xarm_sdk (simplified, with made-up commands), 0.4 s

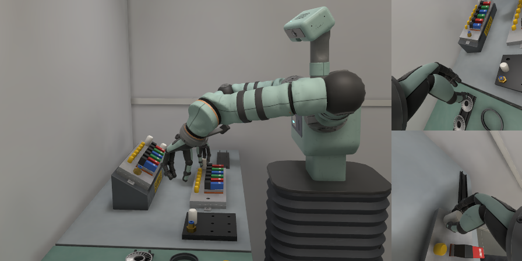R 419 -220 55, 0 0 -100, -39 -92 0, 21, tips 13 23 105, 18 56 106, 3 56 106. L 452 398 218, 0 0 -100, -86 51 0, 25, tips 13 -21 105, 18 -58 105, 3 -58 105. Base. Camera 344 1320 549, 7 -97 -22, -100 -7 0
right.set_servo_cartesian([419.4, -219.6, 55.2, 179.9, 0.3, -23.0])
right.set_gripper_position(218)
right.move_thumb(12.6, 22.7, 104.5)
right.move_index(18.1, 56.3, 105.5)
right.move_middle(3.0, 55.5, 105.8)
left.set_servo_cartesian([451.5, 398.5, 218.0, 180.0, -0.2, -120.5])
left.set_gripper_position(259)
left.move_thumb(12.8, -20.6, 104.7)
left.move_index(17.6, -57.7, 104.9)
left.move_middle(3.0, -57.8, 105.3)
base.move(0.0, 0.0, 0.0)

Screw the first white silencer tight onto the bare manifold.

right.set_servo_cartesian([419.2, -219.7, 52.8, 179.9, 0.3, -23.0])
right.set_gripper_position(38)
right.move_thumb(14.7, 42.5, 97.5)
right.move_index(17.1, 41.8, 101.4)
right.move_middle(4.1, 46.7, 101.9)
left.set_servo_cartesian([451.5, 398.6, 218.0, 180.0, -0.2, -120.5])
left.set_gripper_position(264)
left.move_thumb(13.1, -20.5, 103.9)
left.move_index(17.6, -57.6, 104.9)
left.move_middle(3.0, -58.6, 105.3)
base.move(0.0, -0.1, 0.0)
